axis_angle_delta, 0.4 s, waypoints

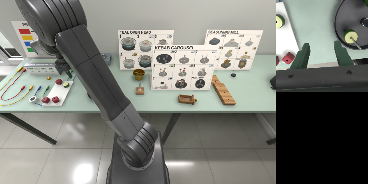R 453 391 1007, 0 0 -100, -6 -100 0, 48. Base. Head 0 50. Camera -92 2 1506, 64 0 -77, 0 -100 0

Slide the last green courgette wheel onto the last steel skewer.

position: 3.8 10.9 -0.3; rotation: 0.01 0.01 1.00 25.3
base: 0.0 0.0 0.0
